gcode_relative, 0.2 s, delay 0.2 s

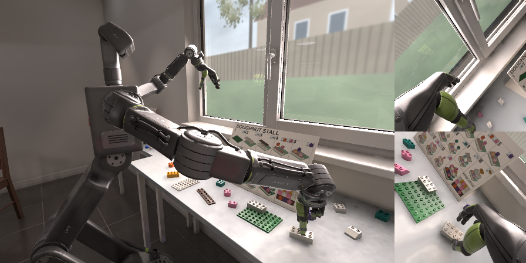R 516 -487 807, 0 -1 -100, 75 67 -1, 44, tips 15 17 124, 24 76 125, 6 76 125, -10 40 66, -22 39 59. L 541 234 1217, 0 0 -100, -100 0 0, 96, tips 15 12 123, 21 -106 124, 4 -106 125, -13 -107 122, -28 -104 102. Base. Camera 31 -883 1234, 35 91 -22, 93 -36 -3

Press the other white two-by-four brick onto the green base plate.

T1 G91 G1 X-2.6 Y0.3 Z-10.3 A0.0 B0.1 C-4.0 S44.2
